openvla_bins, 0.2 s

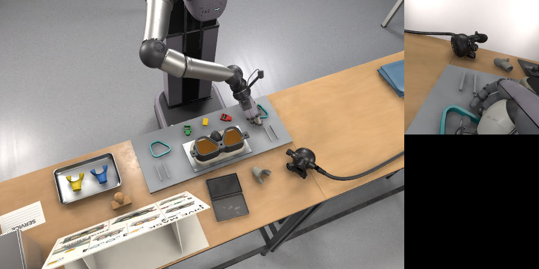R 218 -60 1369, 53 38 76, 8 87 -49, 9, tips 14 24 90, 15 55 91, 5 37 62, -8 33 55. Base. Camera 1163, 5 -49 -87

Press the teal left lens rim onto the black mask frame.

128 129 129 128 128 128 28 128 128 128 128 128 128 128 128 128 128 128 128 128 128 128
